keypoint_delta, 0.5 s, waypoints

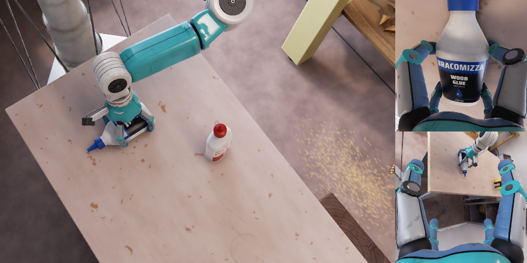R -581 893 526, 83 56 -4, 0 -8 -100, 126, tips 0 -73 123, 72 0 123, 0 72 123, -72 0 123. L -160 1184 467, 7 99 -16, -98 9 16, 88, tips 0 52 123, 48 0 123, 0 -50 123, -50 0 123. Camera 1209, 1 93 36, 100 -1 0

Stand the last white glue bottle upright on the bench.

R500500501501500499501499499 L584462509400425499350516475t500475497i460500488m500540489r541500489
